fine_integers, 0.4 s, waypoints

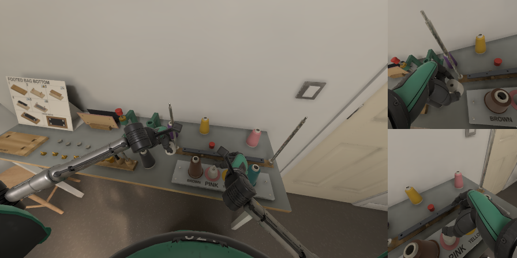R 386 -97 132, 57 39 -73, 57 -82 1, 44, tips 15 6 124, 15 87 126, 6 44 70, -10 41 61, -22 39 55. L 419 130 159, 7 -25 -97, -97 -24 -1, 20, tips 15 -21 124, 15 -68 125, 7 -45 63, -10 -43 56, -22 -41 51. Base. Head 4 44. Camera 89 6 596, 71 5 -71, 7 -100 0
38618,-9726,13228,-26093,-8251,-10408,4432,1501,605,12444,1515,8652,12552,640,4422,6980,-967,4077,6104,-2165,3940,5535,41945,12961,15860,23368,-18311,3182,2040,1509,-2106,12428,1464,-6820,12530,662,-4473,6304,-1043,-4283,5603,-2184,-4140,5110,0,0,0,693,7676

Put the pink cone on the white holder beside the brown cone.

46235,-17202,23143,-24236,-11034,-9781,4527,1520,474,12438,1519,8777,12557,640,4322,7380,-962,4018,6486,-2159,3927,5910,36210,948,19351,20673,-20947,2843,538,1609,-3792,12033,1717,-5154,12052,664,-4448,6314,-1067,-4270,5587,-2143,-4137,5112,-8,-2,0,693,7672
